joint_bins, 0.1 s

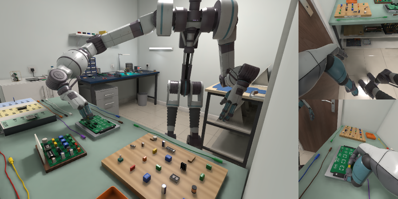R joints 5 72 -21 81 122 -61 -66, 446 -558 33, -22 25 -94, 68 73 4, 3, tips 25 42 133, 27 75 135, 9 56 78. L joints -22 19 5 138 38 -91 10, 256 187 50, -40 -26 -88, -91 25 34, 119, tips 21 14 152, 30 -130 154, 6 -130 154. Torso joints 569. Base. Camera 1132 -182 376, -95 -8 -31, -9 100 2

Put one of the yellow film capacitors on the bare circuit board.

128 128 128 128 128 128 128 0 128 128 128 128 128 128 128 128 128 128 128 128 128 128 128 128 255 128 128 128 128 128 128 128 128 128 128 128 128 128
